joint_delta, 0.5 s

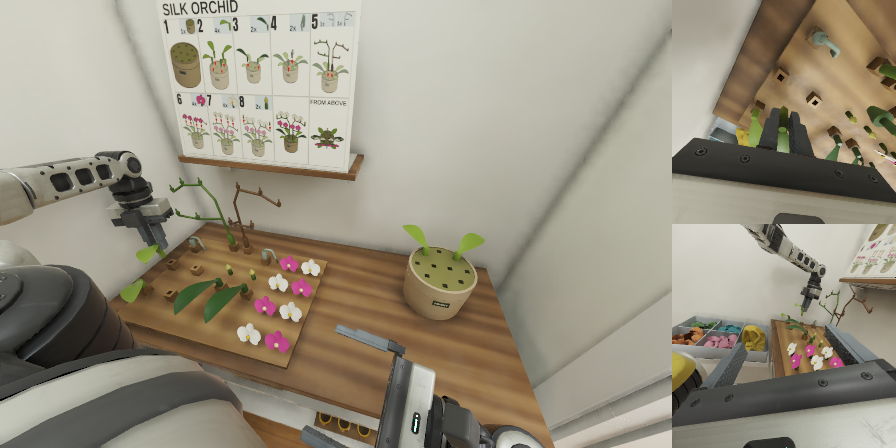R joints 32 31 -77 121 116 -24 79, 201 125 179, -24 97 2, 89 21 41, 110. L joints 85 102 -98 64 97 -86 6, 202 690 125, -9 -9 -99, 70 -72 0, 14. Torso joints 480. Base. Head 35 36. Camera 111 51 518, 66 47 -59, 58 -82 0

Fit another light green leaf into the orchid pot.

R498500501499501499497500 L530608587857453410587486 T501 B500500500
